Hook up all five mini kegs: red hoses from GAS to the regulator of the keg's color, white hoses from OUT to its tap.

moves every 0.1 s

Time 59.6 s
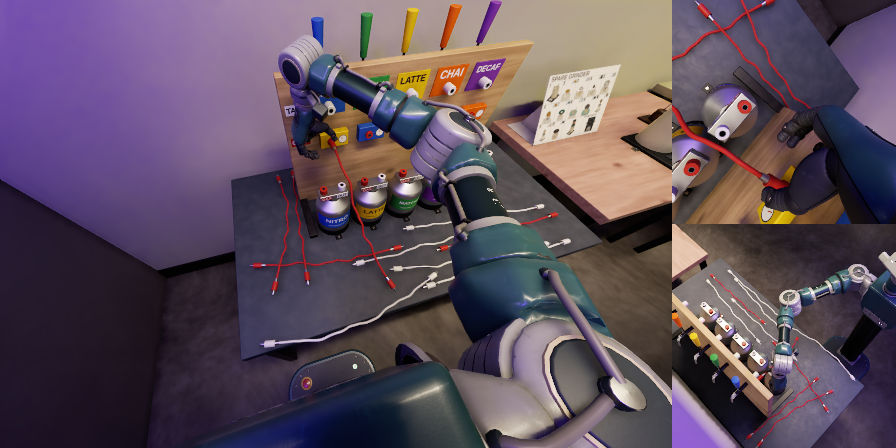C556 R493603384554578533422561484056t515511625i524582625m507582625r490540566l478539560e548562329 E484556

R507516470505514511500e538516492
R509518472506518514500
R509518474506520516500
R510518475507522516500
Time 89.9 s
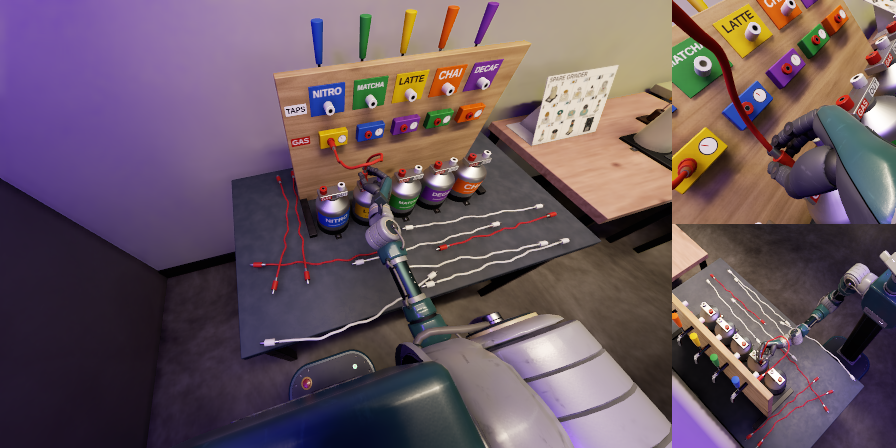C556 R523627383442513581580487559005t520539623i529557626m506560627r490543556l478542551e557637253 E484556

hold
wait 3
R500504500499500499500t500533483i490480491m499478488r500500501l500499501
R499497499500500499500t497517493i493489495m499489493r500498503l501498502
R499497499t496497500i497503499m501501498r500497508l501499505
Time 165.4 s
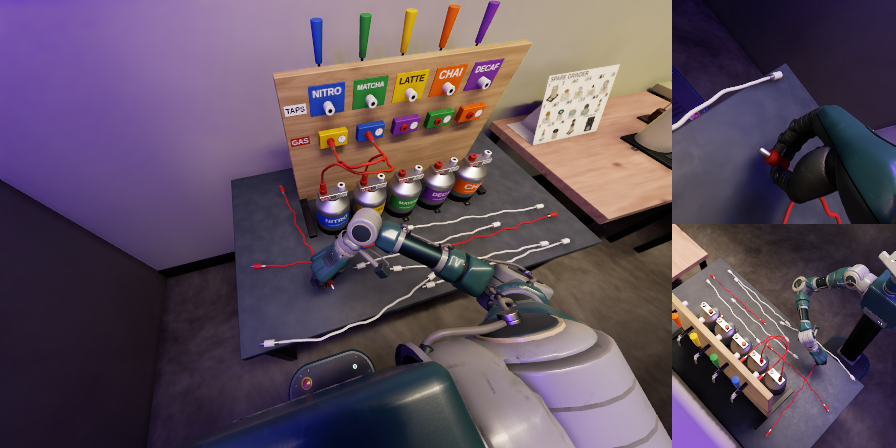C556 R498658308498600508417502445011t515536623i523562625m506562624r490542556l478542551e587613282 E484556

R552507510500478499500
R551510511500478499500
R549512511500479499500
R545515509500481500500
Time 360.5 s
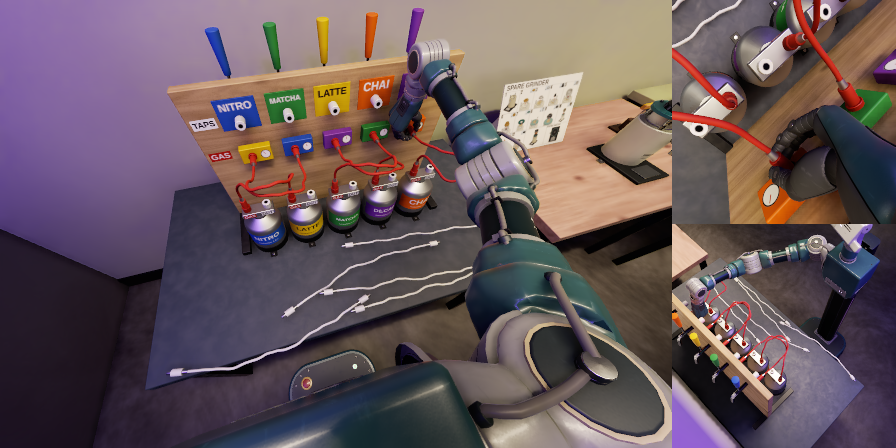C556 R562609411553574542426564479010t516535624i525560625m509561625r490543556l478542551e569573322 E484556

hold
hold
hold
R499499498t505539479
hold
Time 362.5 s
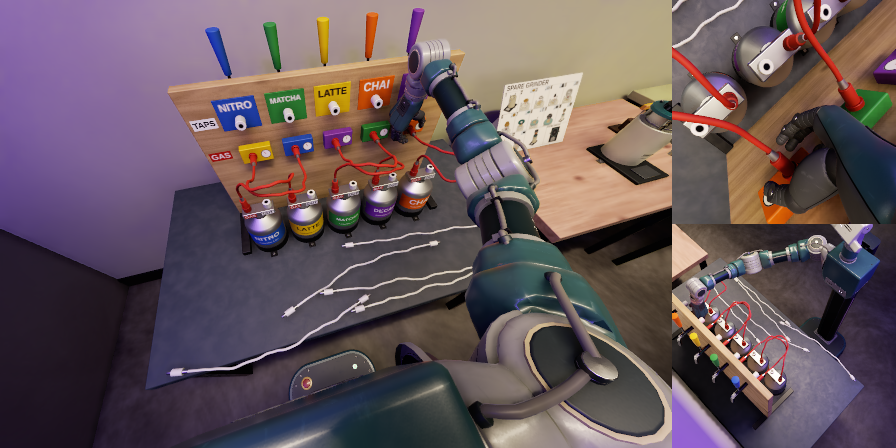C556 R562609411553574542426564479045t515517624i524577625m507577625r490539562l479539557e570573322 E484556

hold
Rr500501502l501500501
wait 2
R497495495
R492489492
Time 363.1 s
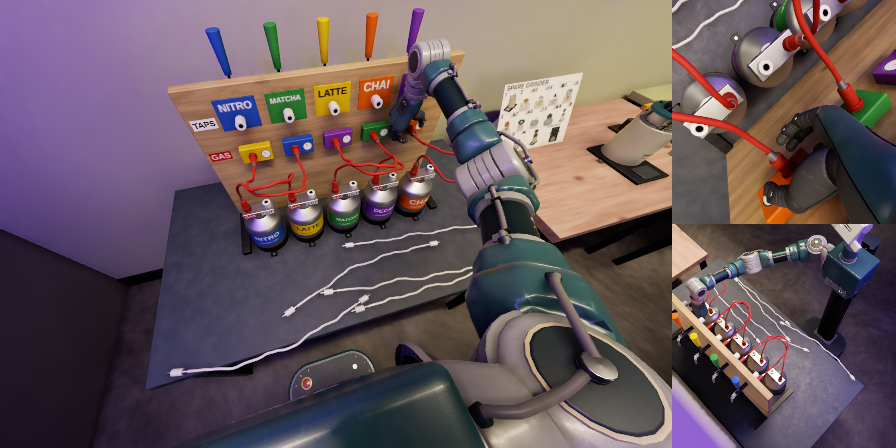C556 R562609410553574542426564479046t515516624i524577625m507578625r490540566l479539559e570573322 E484556

R488482489500500501500
R486476486500501502500
R491475484500502503500
R500478484500502505500
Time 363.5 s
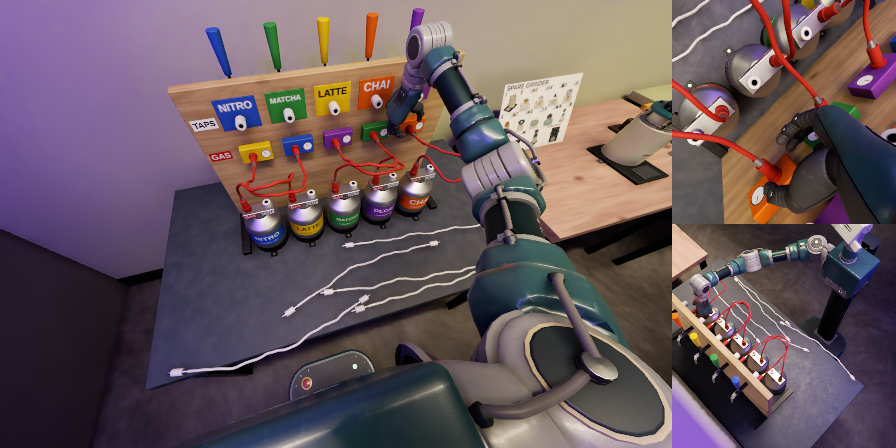C556 R557600405551575541424562480046t515516624i524577625m507578625r490540566l479539559e573572321 E484556

R513486485501503508500
R526495486502505512500
R536504488502508516500
R541510489502511520500
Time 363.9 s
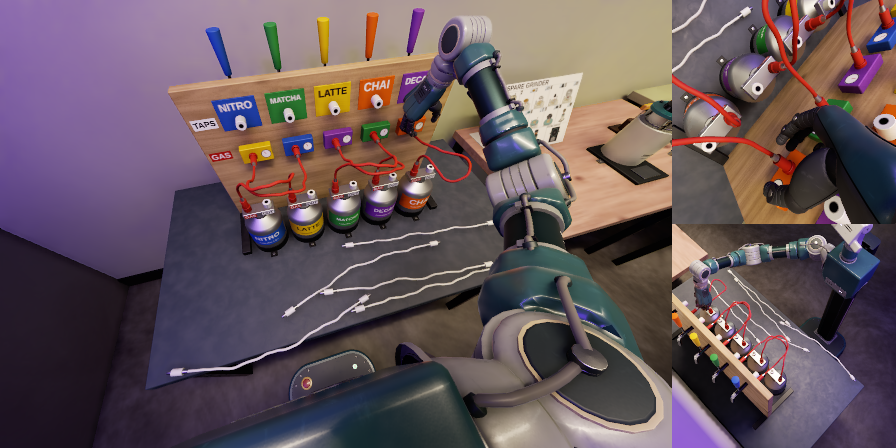C556 R567597400541582540413549488046t515516624i524577625m507578625r490540566l479539559e583574314 E484556

R543515489503514522500
R544518489504516521500
R542523487504518519500
R538529485503520518500
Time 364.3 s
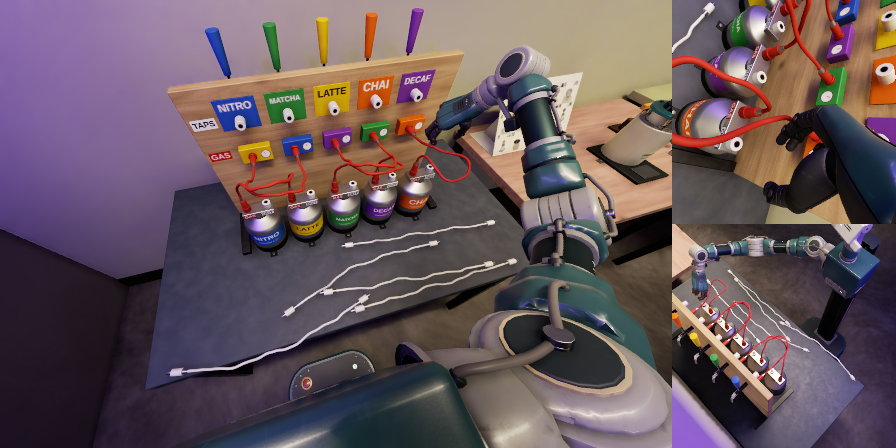C556 R585606395522590537403519512046t515516624i524577625m507578625r490540566l479539559e597580301 E484556

R527533484502521515500
R514535482501521512500
R501537478500521510500
R492537475500521509500e517512459
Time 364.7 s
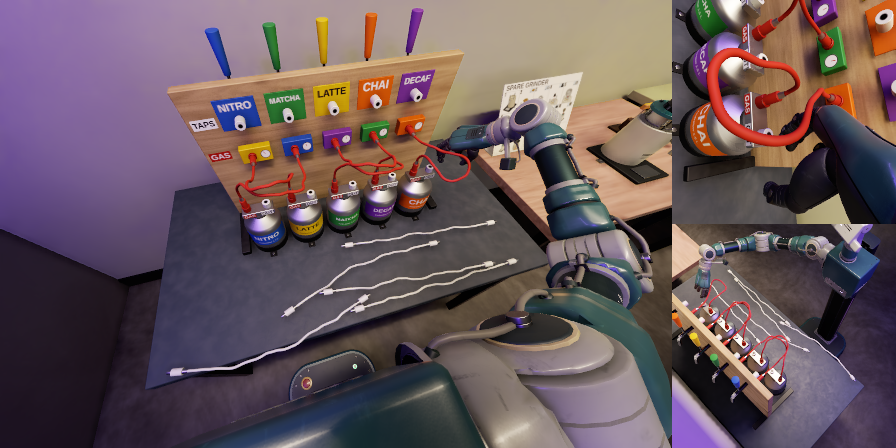C556 R592621388515593533410499543046t515516624i524577625m507578625r490540566l479539559e605588284 E484556

R486537472499523508500e515510458
R484537467498525507500e511511459
R485537463498526507500e507514458
R490535459497527506500e503517458
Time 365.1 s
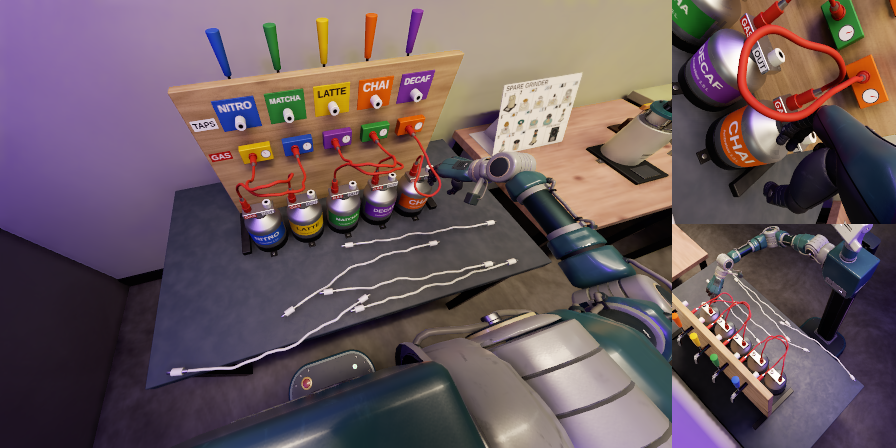C556 R586637375515595526432491573046t515516624i524577625m507578625r490540566l479539559e611592266 E484556

R494534457496527505500e496524459
R498533458496526504500e488529460
R502532461496523503500e483530463
R503533466496519502500
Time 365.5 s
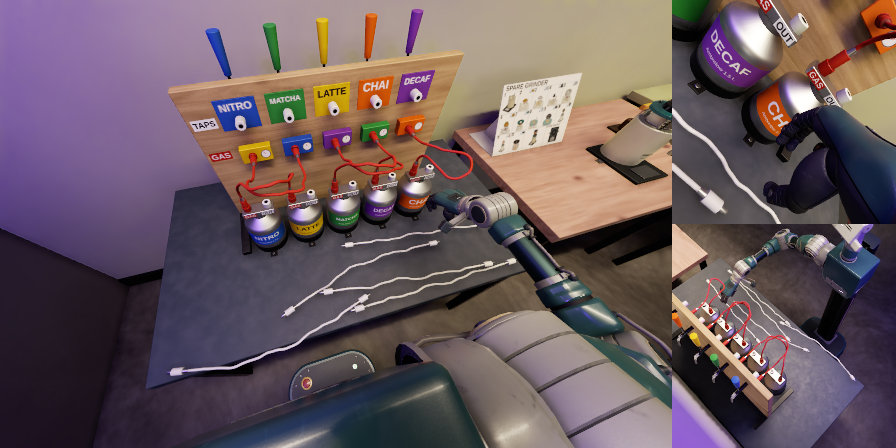C556 R585652357516598515465492593046t515516624i524577625m507578625r490540566l479539559e606604248 E484556

R503533472496514501500
R502531481497509500500
R501527488499505500500
R499521495
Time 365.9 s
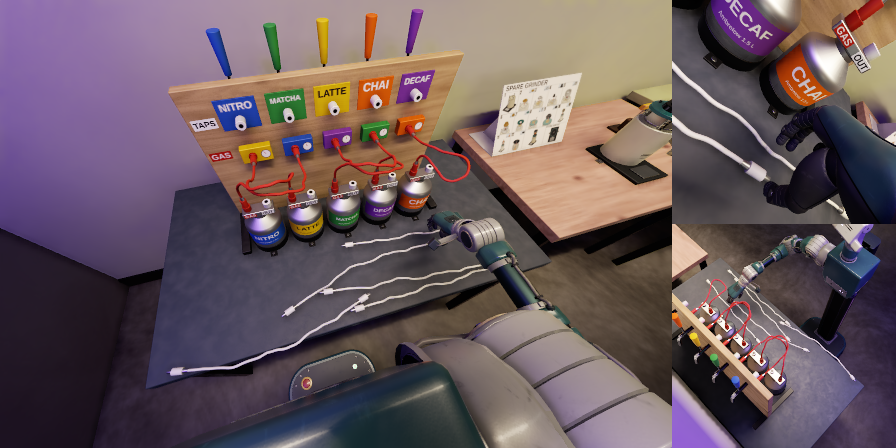C556 R586665348517598508480495598046t515516624i524577625m507578625r490540566l479539559e599612240 E484556

R499514498
hold
hold
R499499499
hold
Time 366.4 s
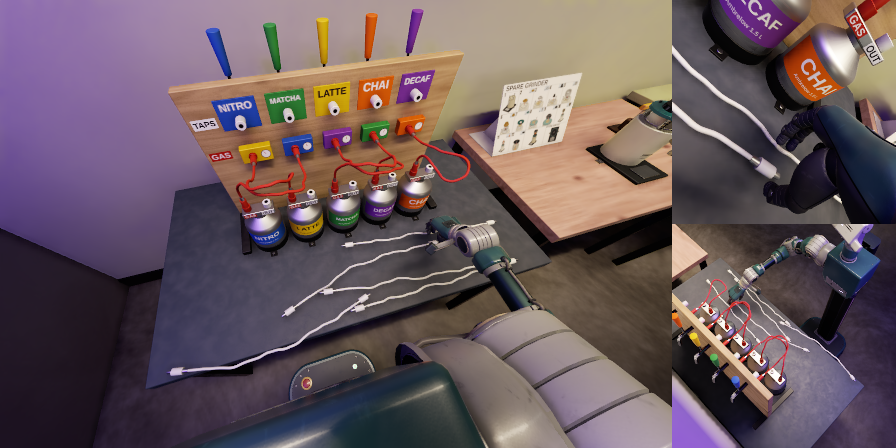C556 R586669348517598508480495598046t515516624i524577625m507578625r490540566l479539559e598613240 E484556

hold
hold
R499499500
hold
R499500500
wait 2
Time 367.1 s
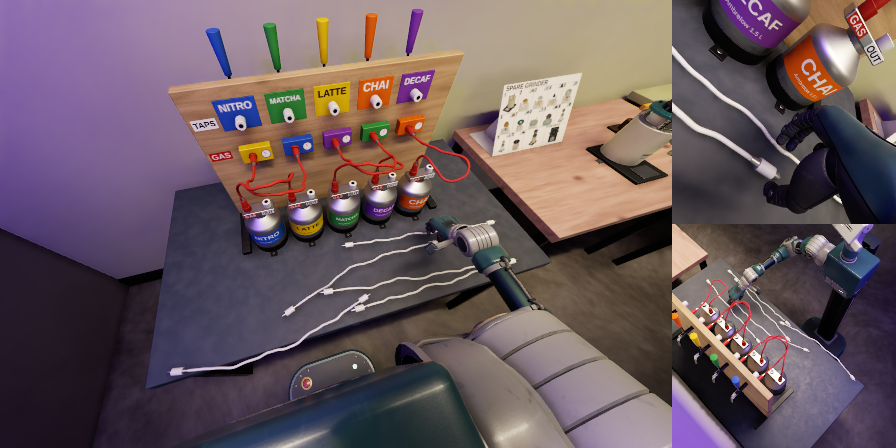C556 R586669348517598508480495598046t515516624i524577625m507578625r490540566l479539559e598613240 E484556

R499509500499499500500t500502500i500499500m500498500
R499517501t500507500i500493500m500492500
R500517501500499500500t500512500i500489500m500488500
R499513501t500510499i500496500m500496499r500500499l500500499
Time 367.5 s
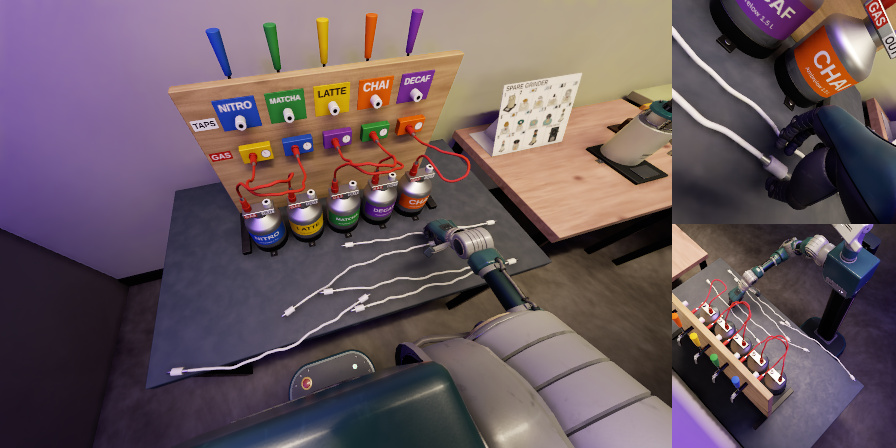C556 R586676348516598508478496598029t515525624i524569625m507569626r490540566l479539559e597614241 E484556

R499507500t500499500m500499500r500500501l500499500
Rt500501500i500497500m500497500l500500501
R499502499t501508498i499494499m500494499r500501500l501500500
R499504499t502525492i499487496m499487495r500500497l500501498
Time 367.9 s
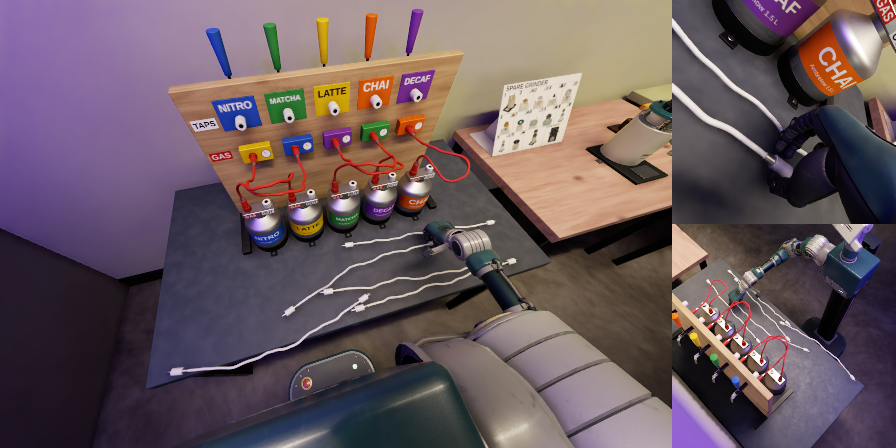C556 R586677349517598508478496598020t515530623i523565625m507565625r490541566l479539560e597615242 E484556

R499503499t500501500i500499500m500499500r499500500l500500499
Rt500498501i500500501m500499500r500499500
Rt500505499i500497500m500496499r500501498l500500498
Rt501513496i499495498m500493497r500500497
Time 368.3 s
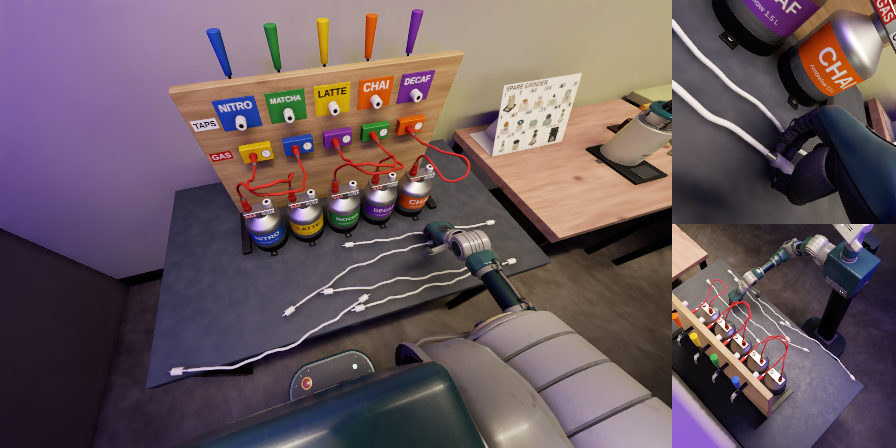C556 R586678349516598508478495598014t516533623i523563624m506562624r490540564l478539558e596615242 E484556

Rt501515495i499494498m499493497r500500497l501501497
Rt503525489i499488496m499488495r500500497l501501498
Rt504531485i498485495m499485493l501501498
Rt504532484i498482494m499483492r500500497l500500498
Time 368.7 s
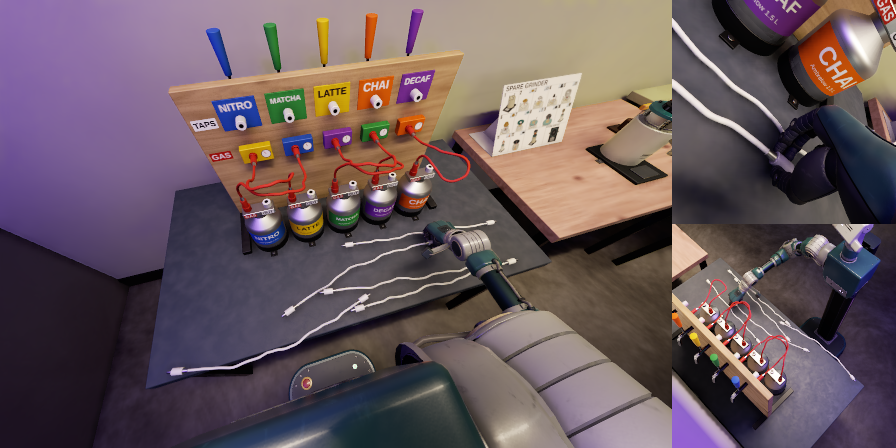C556 R586678349516598508478495598011t516536622i523562624m506562624r490540560l479540555e596615242 E484556

Rm499482492r500501497l500500498
Rt504532484i498481493l500500498
Rr500501498l500501498
hold
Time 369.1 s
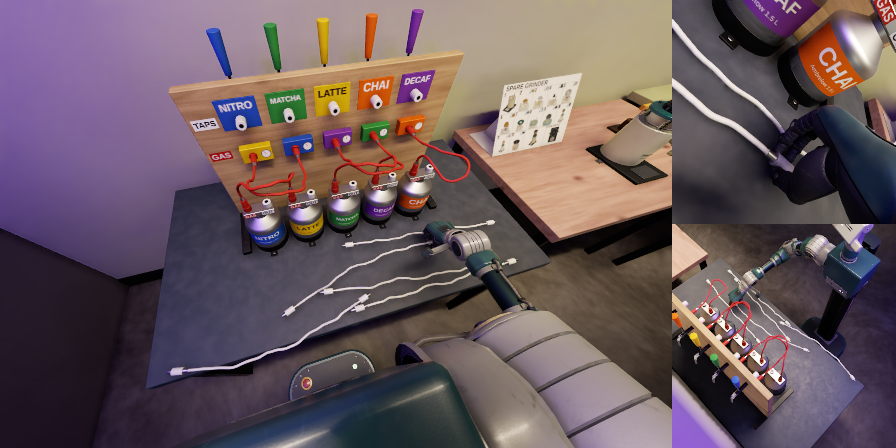C556 R586678349516598508478495598011t516535623i522562624m504560624r490541558l478541552e596615242 E484556

Rt504533483i498482493r500501498
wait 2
R500497498
R500490498
R499482499t503531485i499484494m501486494r499501499l500501499
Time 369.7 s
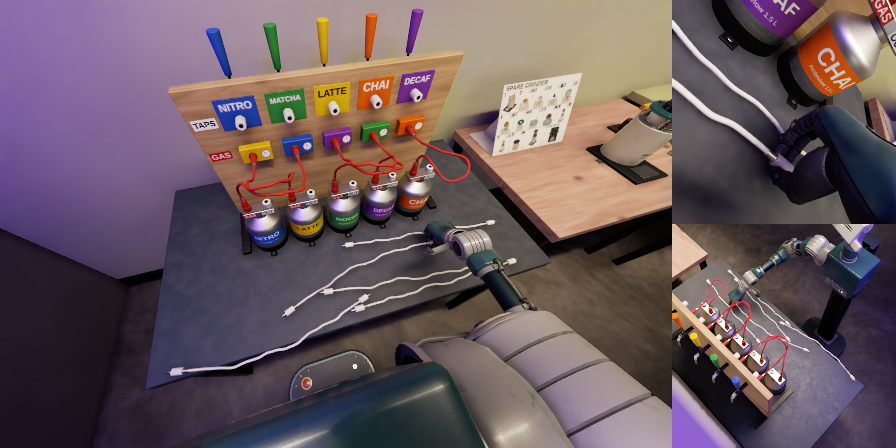C556 R586676348516598508478496598011t516535623i522562624m504560624r490542556l478541552e597615241 E484556

R497477499500500499500t501524490i499488496m501489496
R495470499501499496500t501523491i499488496m501489496
R492465498501497494500m500489495
R487461497501496490500
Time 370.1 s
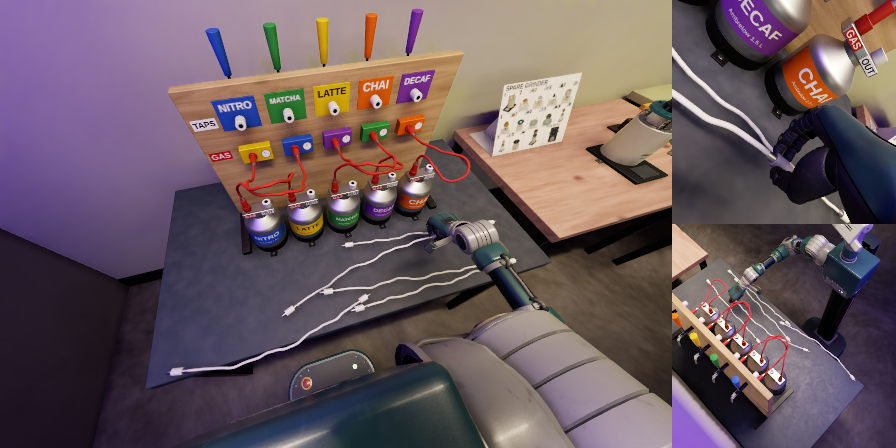C556 R584664348521597509476496597012t515534623i523562625m506561625r490543555l478542551e600612240 E484556

R481459496502494486500t502525489i499487495m499487494
R475459495503491483500t503529486i498485494m499486493
R470461494503488481500t503532484i498483494m499484492
R465464494503485480500t504534482i498483493m499483491
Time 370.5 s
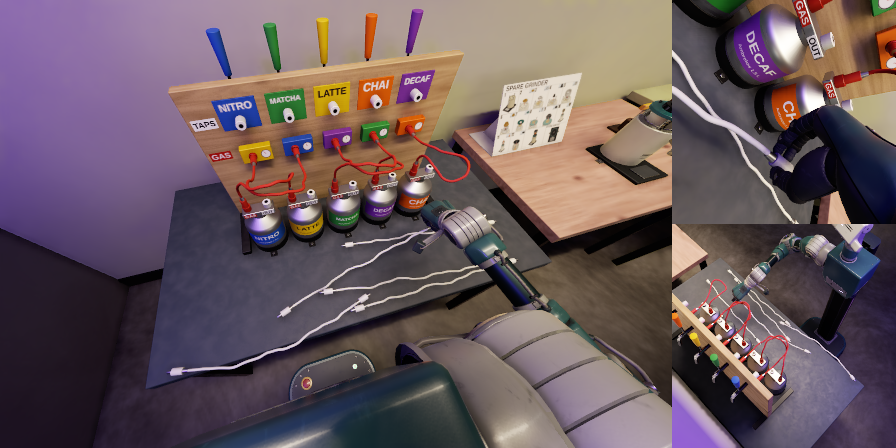C556 R575646347543589517463500593011t515535623i523561625m506561624r490543555l478542551e602609244 E484556

R461468493502483482500t503531485i498484494m499485493
R458471493500481486500t502524490i498488496m499488495
R455472493499479489500t501523490
R453474493498478492500t502525489i498487495m500488494
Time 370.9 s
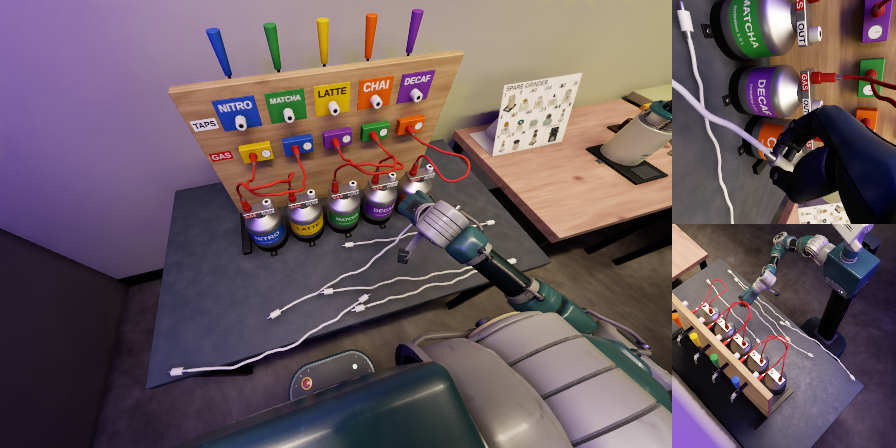C556 R558632344555577533439510579012t515535623i523562625m506561625r490543555l478542551e605605255 E484556

R453475493496478496500
R453475494494478499500t503528487i498485494m500485493
R452475495493477502500t503532484i498483493m499484492
R452474497492477504500t504533483i498482493m499483492
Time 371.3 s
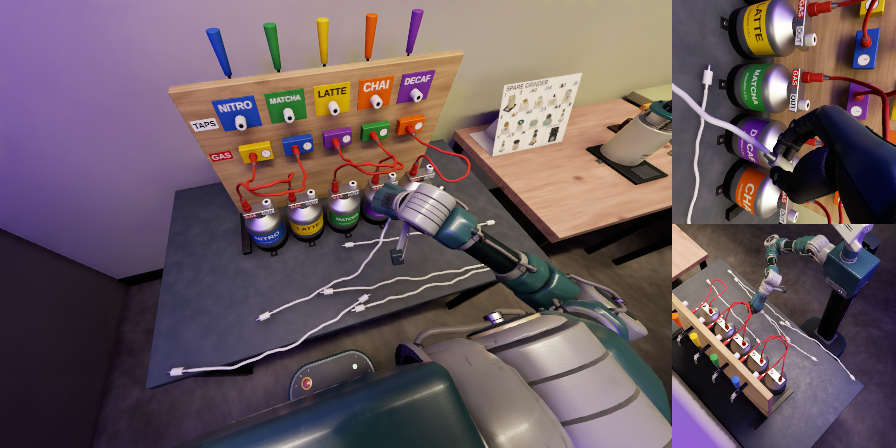C556 R537621343545578544417518553011t515535623i523561625m507561624r490543555l478542551e603602271 E484556

R453473498492478506500
R455471500491479507500
R457469502490480508500e472502539
R458466505489481509500e467501540
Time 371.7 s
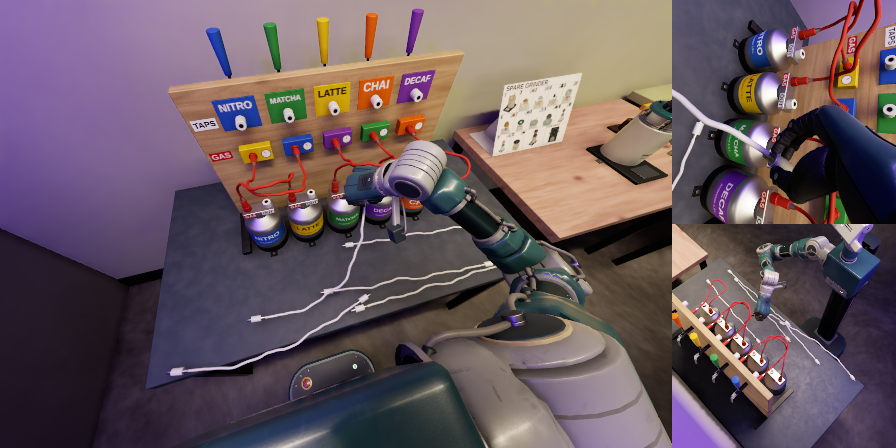C556 R517609343523587544404515522011t515535623i525560625m509561625r490543555l478542551e593602289 E484556

R460463508489481509500t504532484i496485494m497484492e465497540
R462462510490482509500
R463463512490484509500t504531485
R463465515490485508500
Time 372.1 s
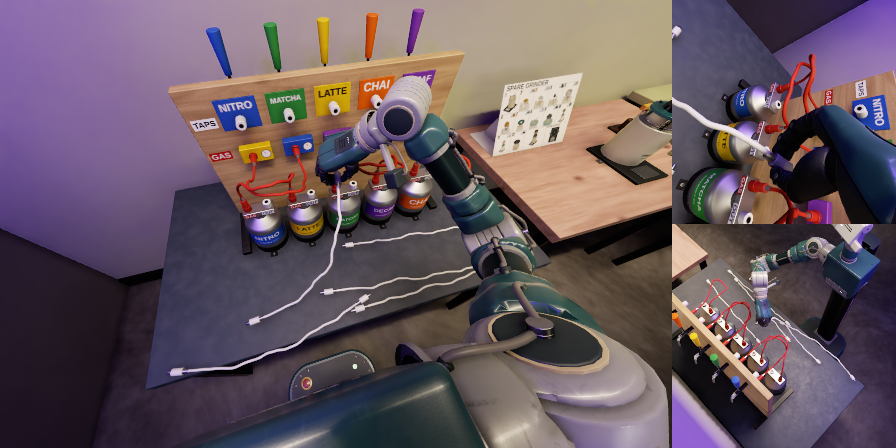C556 R500594347501594533400503494011t515535623i523561625m508561625r490543555l478542551e577599306 E484556

R461468517491486507500
R457475518492488507500
R454482517493489507500
R452489517494491506500
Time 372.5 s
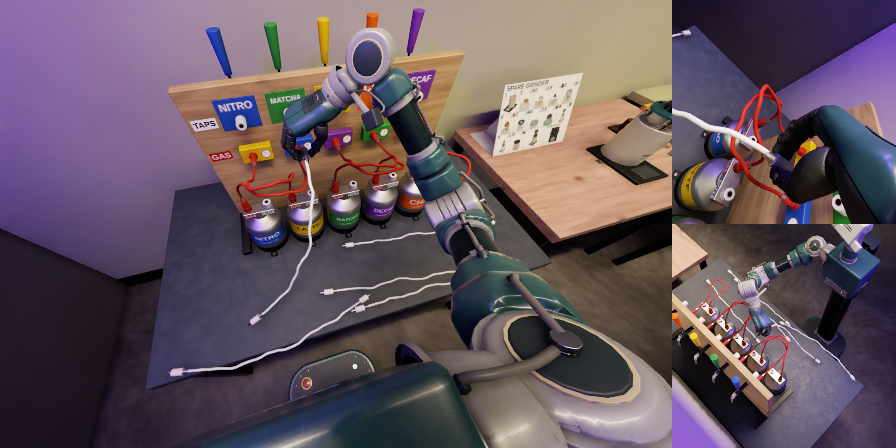C556 R484584354487597520403492477011t515535623i523561625m508561625r490543555l478542551e558592319 E484556

R451494517495493504500
R451499516497495503500
R452502515498497502500
R457503514499498502500
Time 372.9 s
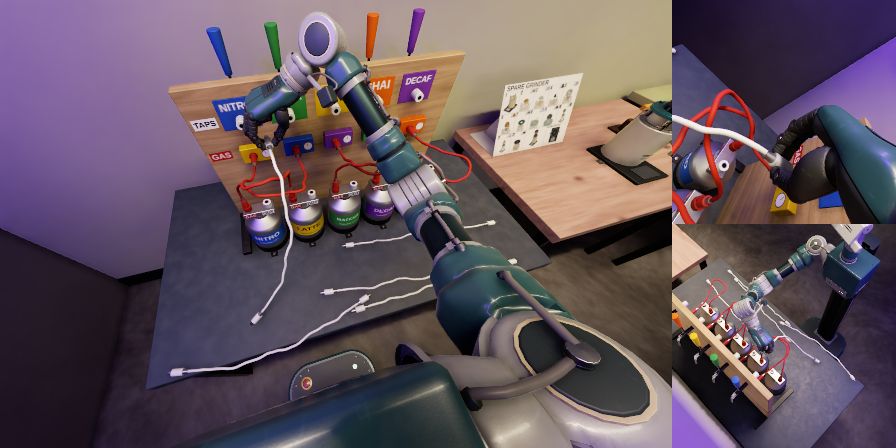C556 R460582362479597511407484467011t515535623i523561625m508561625r490543555l478542551e539586324 E484556

R463504513
R471504514t505531485m497484492e482483505
R478502514e486481505
R486501513
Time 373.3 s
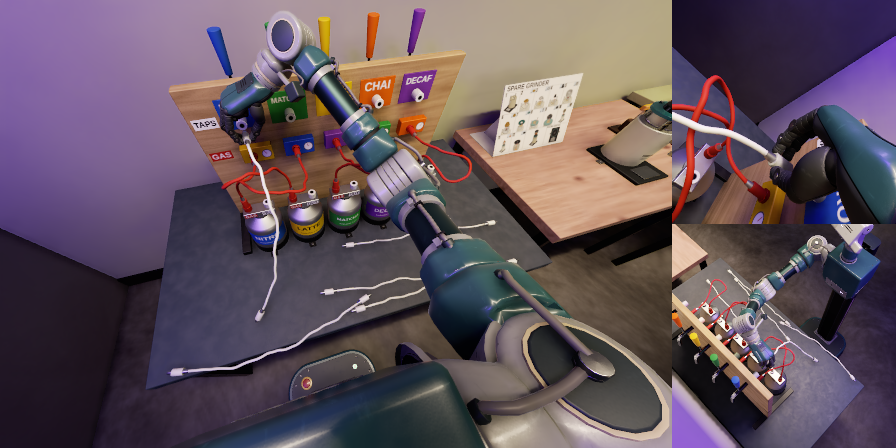C556 R447583369478597510407483466011t515535623i523561625m507561625r490543555l478542551e530579326 E484556

R491501511500500500500
R496500506t505532483i498484493
hold
Rt505530486i498485494m499485493
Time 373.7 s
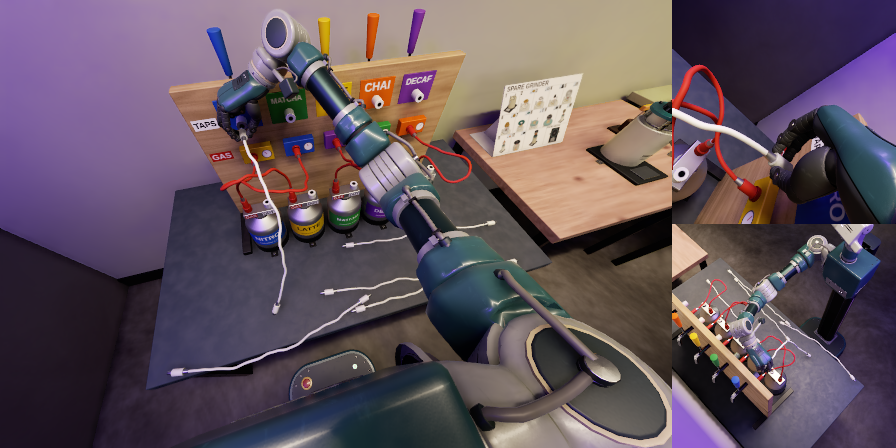C556 R445584373478597510408482466011t516535623i524561625m506561625r490543555l478542551e527577326 E484556

Rt504522491i498489496m499488495
hold
hold
R498500498t503523490
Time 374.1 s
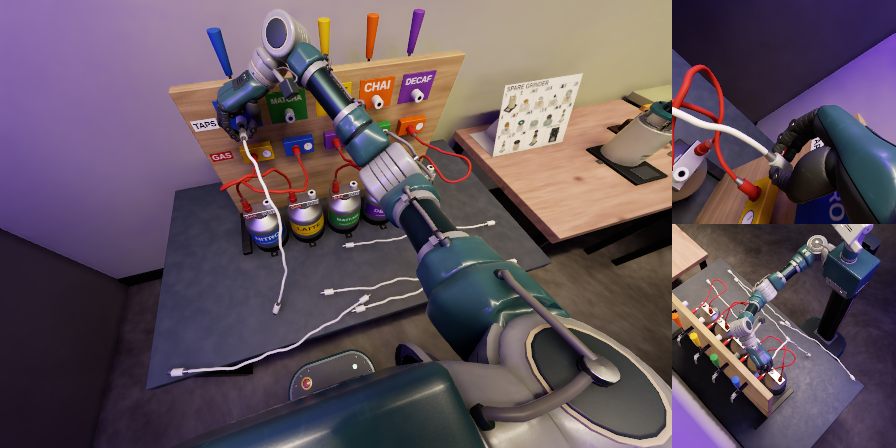C556 R445584373478597510407482466012t516534623i524561625m506561625r490543555l478542551e527577326 E484556

hold
hold
hold
R499498500501503501500
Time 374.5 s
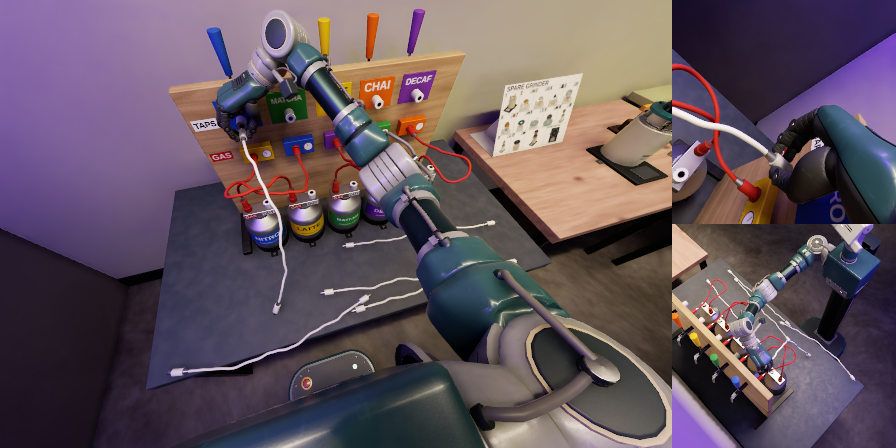C556 R445584372478597510407482466012t516534623i524562625m506561625r490543555l478542551e526577326 E484556

R498498502502505501500
R498498503502503500500
R498499503
R498500504
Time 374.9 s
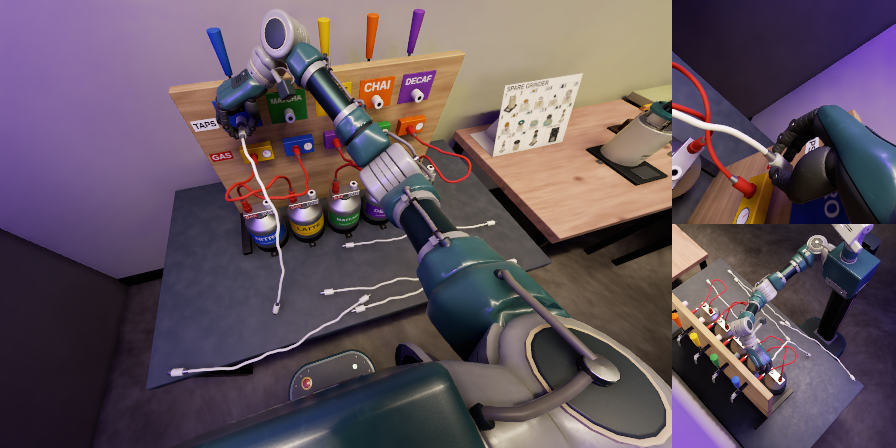C556 R444583374478597513406483470012t516534623i524562625m506561625r490543555l478542551e527577326 E484556

R498500504
hold
Rt502527488i498486495m500487494
Rt503531485i497484494m500485493
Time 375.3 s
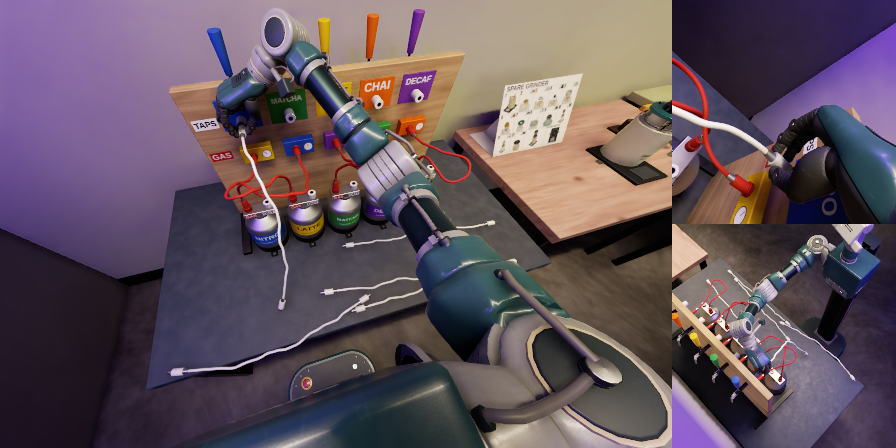C556 R444583376478597513406483470011t517534623i524562625m506561625r490543555l478542551e526576327 E484556

Rt503534482i497482492m499483491
hold
R499500500t503536481i497479492m498481491
R499500502
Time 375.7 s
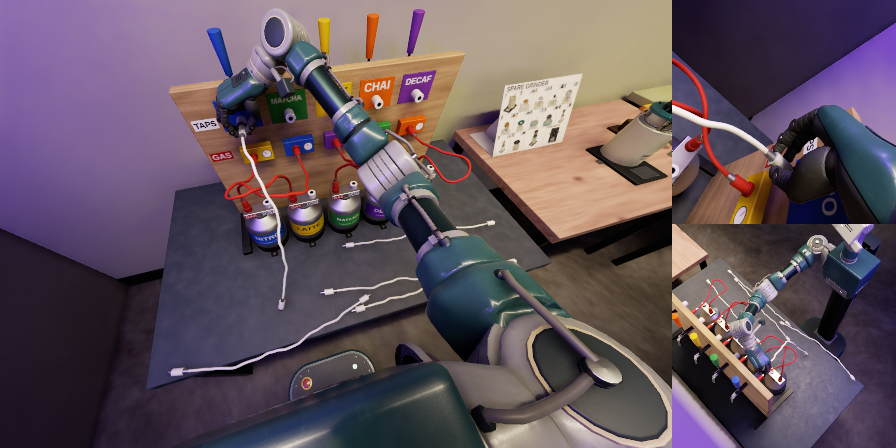C556 R444584376478597513406483470011t517535623i523562625m505560624r490543555l478542551e526576327 E484556

R499500505
R499500509500500500500
R499500512t502534483i498479492
R499500512t502533484i498480492m501482491
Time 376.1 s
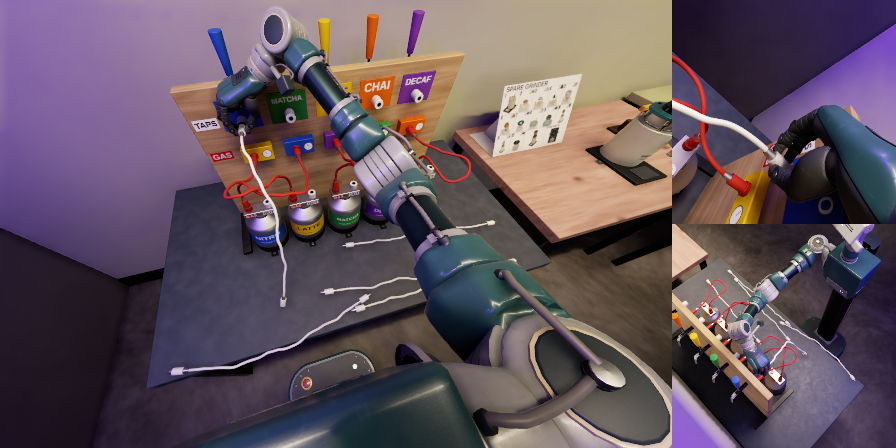C556 R443583378478597512407482469010t519536623i523562626m504560625r490543555l478542551e523573328 E484556

R499501512t500531485m501483492
R499502511t500530486i496481493m499484492
Rt498528487i497482493m496485493
Rt497527488i497483494
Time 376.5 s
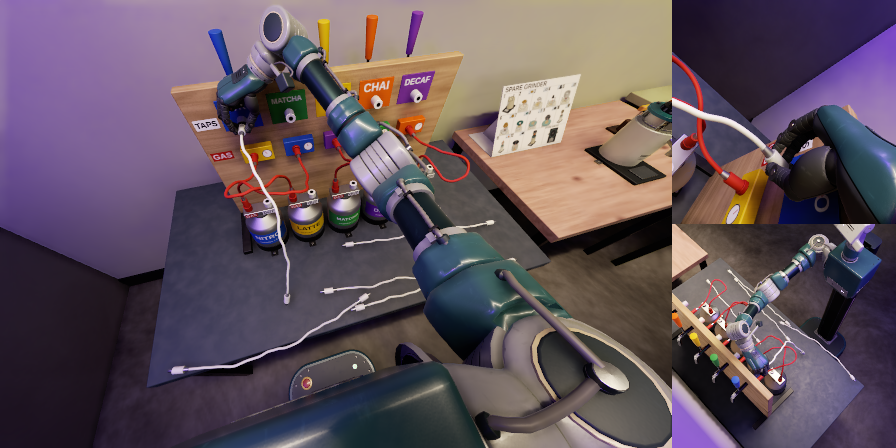C555 R442583380478597512407482468010t522536623i524563626m506560625r490543555l478542551e522572329 E484556

Rt497526488m500486493
Rt497525489i496483494
hold
Ri496484494
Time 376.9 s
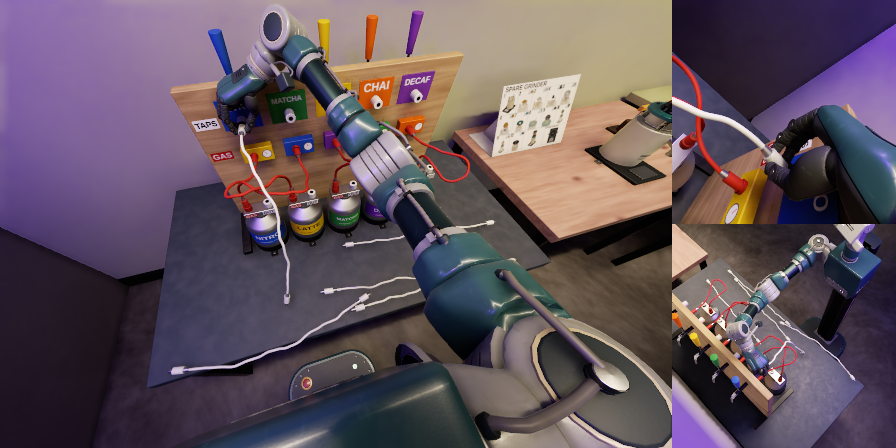C556 R442583380477597512407482468010t524536623i525563626m507559625r490543555l478542551e522572329 E484556

hold
hold
R502504510t497532484i496480492m498483491
R504504512t497534482i496479491m498482490
R503504512i496478491
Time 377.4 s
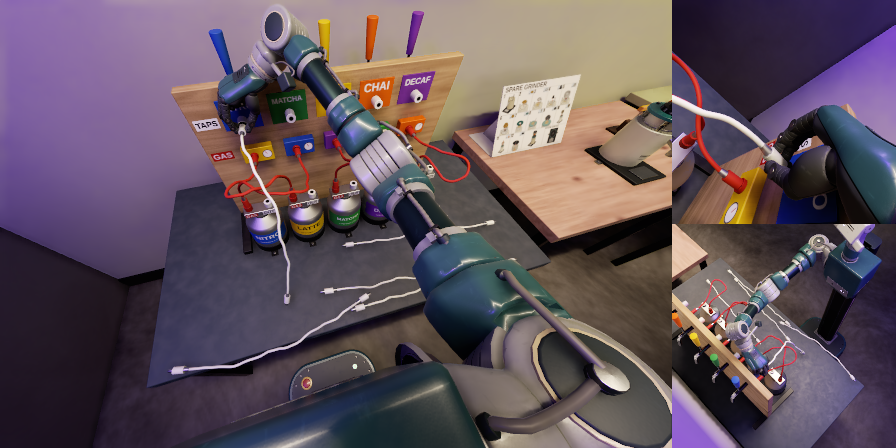C555 R443583381477597512407482468009t525537623i524563626m510561625r490543555l478542551e522571329 E484556

Rm496481490
hold
hold
hold
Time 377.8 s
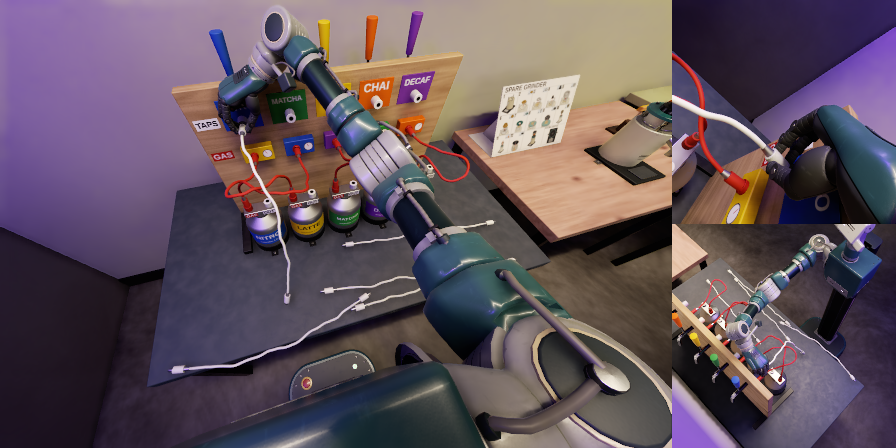C555 R443583381477597511407482467009t522538623i522563626m502560625r490543555l478542551e521571330 E484556

hold
hold
R501502502501502500500t499518493i500488497m502489496
R501500492501500500500t499500500i500499500m500499500
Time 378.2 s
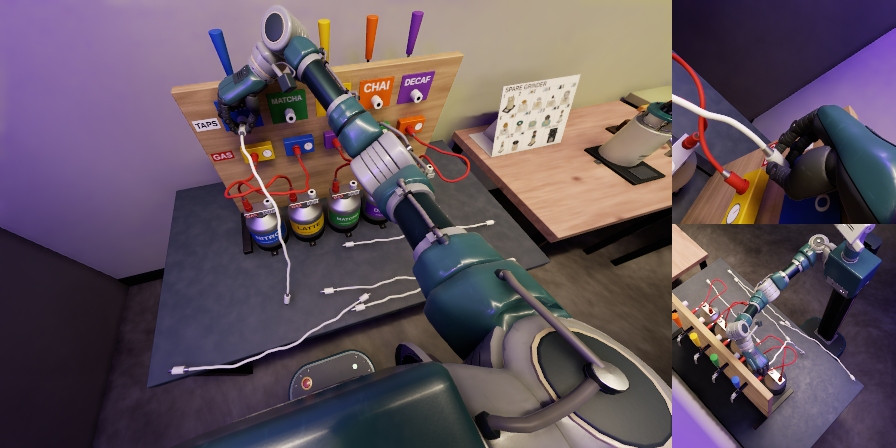C556 R443583379477597512407482467010t522537623i522564626m503560625r490543555l478542551e522572328 E484556

R501500491t500499500i500501500m500501500
R501499492t501499500i500502500m499502500
R500500491500499500500t501499500i500502500m499502500
R499502491501497500500i500503500m500502500
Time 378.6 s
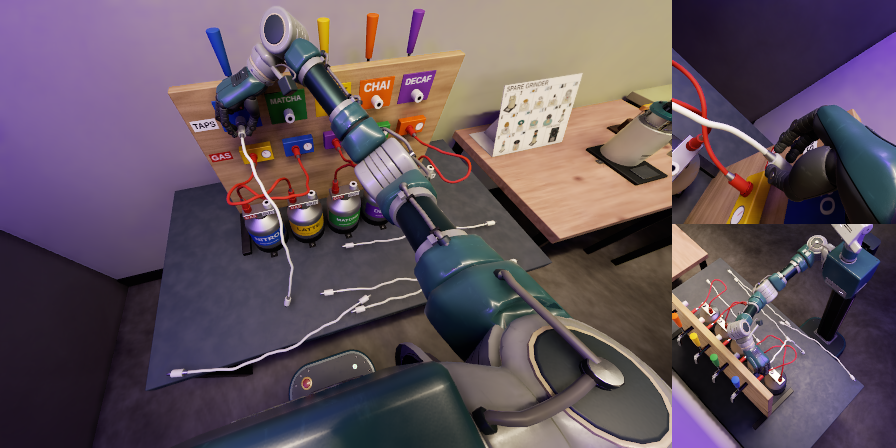C556 R443584375477597511408482465016t521533624i522566626m502563625r490543555l478542551e524574327 E484556

R499502495t501499499i500502500m500502500
R499501498500499499500t501499499i500500499m500501500
Ri500499500
R499500498500500500500t501500499m500499500
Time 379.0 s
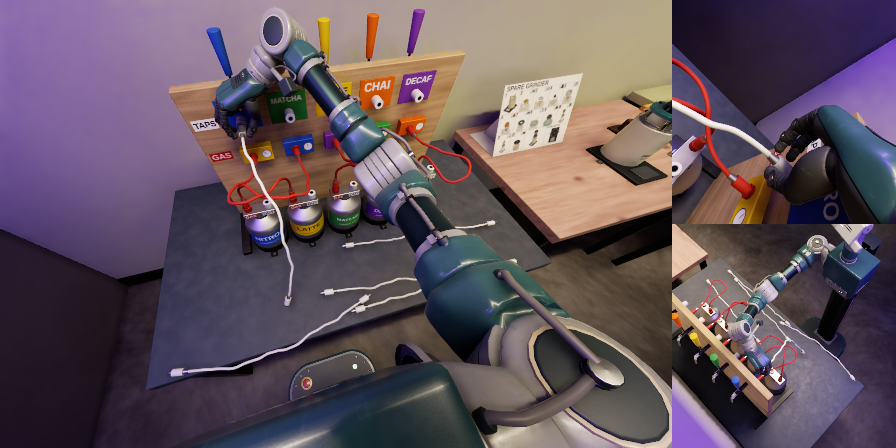C556 R443584375477597511409483463019t522532623i522567626m502564625r490543555l478542551e524575326 E484556

hold
hold
R499499498t494494501i502495499m504500500r500497511l501497509
Rt493494502i502493499m504497500
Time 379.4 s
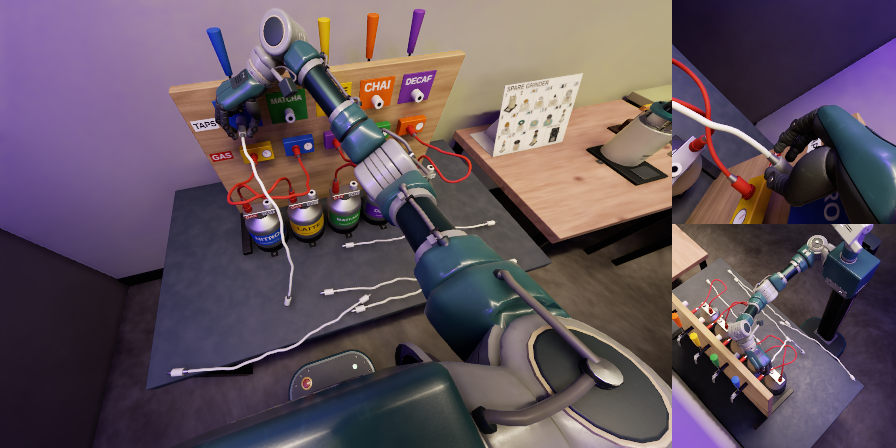C556 R443584375477597511409483464019t519529623i523564626m504563625r490540561l478540555e524575326 E484556

hold
Ri500495500m501496500
Rt499501500i500501500m501500500
Rt500512497i499496498m500496498r500501499l500500499
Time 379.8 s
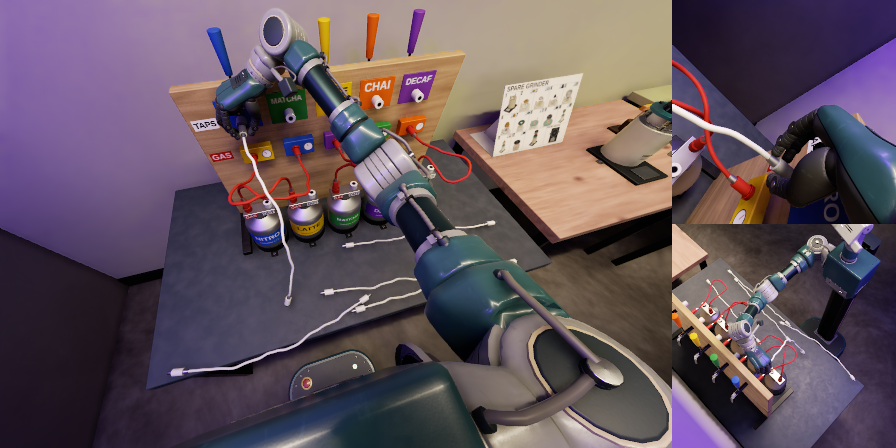C556 R443584375477597511409483464018t515526624i523559625m506560625r490540566l479539560e524575326 E484556

Rt500503500i500498500m500498500r501500500l501500500
Rt500501501
Rt501513497i499495499m500495498r500500499l500500499
Rt503530488i498488494m499488493r500500497l500500497
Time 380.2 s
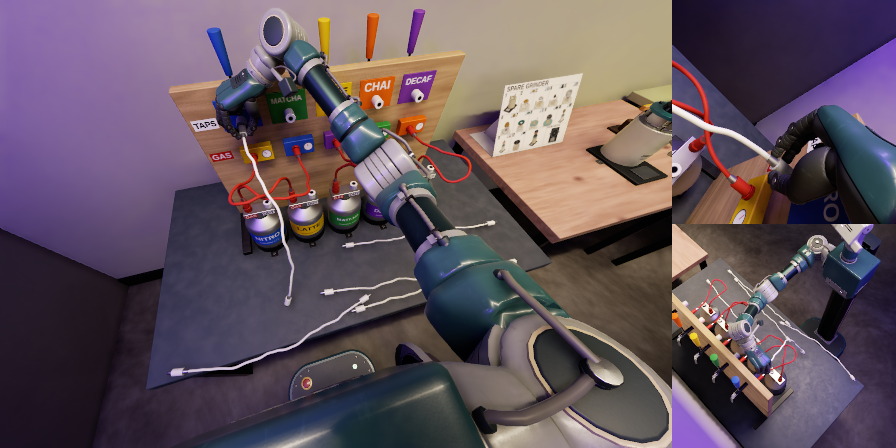C556 R443584375477597511409483464012t515530624i523557625m506558625r490540565l479539559e524575327 E484556

Rt505538482i497484492m499484491
Rt504534484i497485493r500500497l501500497
Rt504535483i497483492m499482491r500500497
Rt504534484i497483493r500500497l501501498
